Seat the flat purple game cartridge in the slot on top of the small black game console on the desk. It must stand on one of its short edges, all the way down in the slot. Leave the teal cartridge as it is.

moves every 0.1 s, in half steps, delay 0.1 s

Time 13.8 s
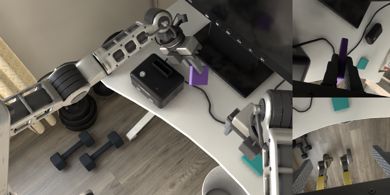C564 R544663296500600500565500424110e533620225 L526711373553580472570440461012e440672344

L442476523460452526500
L441480521462452527500
L443480520462452527500
L446482518462452527500
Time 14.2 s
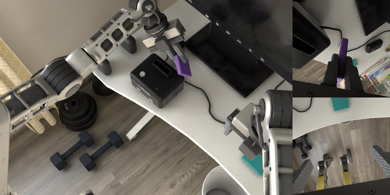C564 R544663296500600500565500424110e533620225 L513706379548581467587451507012e435673348

L450488513462452527500
L454492511465452528500
L462496509468456529500
L471498509471462527500
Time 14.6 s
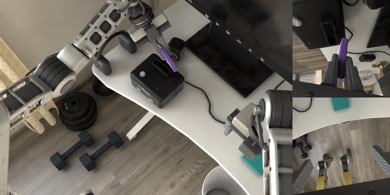C564 R544663296500600500565500424110e533620225 L502703382545581461584477549012e430674351

L482502505478472519500
L489504501486482512500
L494504501494490506500
hold
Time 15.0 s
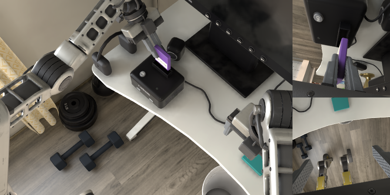C564 R544663296500600500565500424110e533620225 L498703383542580457573499568012e429673352

L500500500500500500500
hold
hold
L500502500
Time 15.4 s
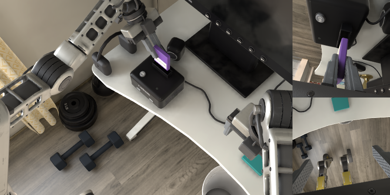C564 R544663296500600500565500424110e533620225 L497703383542580457572500570012e429673352

L500506500501500497500
L500512500
L500516500e502510492
L499518498
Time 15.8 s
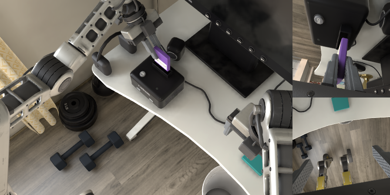C564 R544663296500600500565500424110e533620225 L497705383543580458572498570012e429674352

L499520498
L500522500
L500524500
L502520499
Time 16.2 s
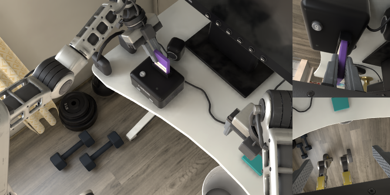C564 R544663296500600500565500424110e533620225 L497710383542580458572499570012e429676351

L500514500
L500508500
hold
hold
L500506500500500500538
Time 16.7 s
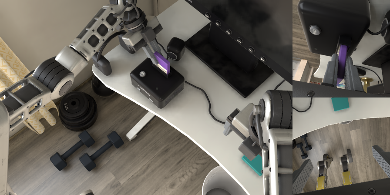C564 R544663295500600500565500424110e533620225 L497712383543580458572498569012e429677351

hold
hold
hold
L500496500
